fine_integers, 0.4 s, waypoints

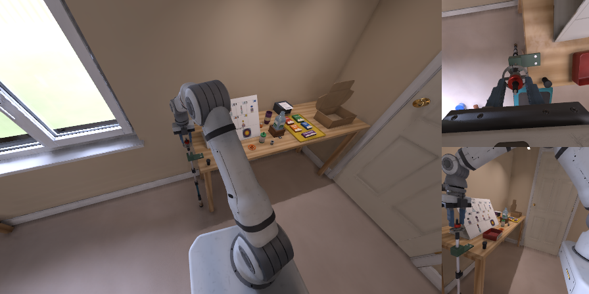R 659 179 165, 1 0 -100, 4 -100 0, 36. Camera 2 131 749, 68 -16 -71, -23 -97 0
65912,17870,16534,-31385,-663,-92,3569

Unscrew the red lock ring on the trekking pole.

65841,17825,16365,-30501,7151,-132,3569
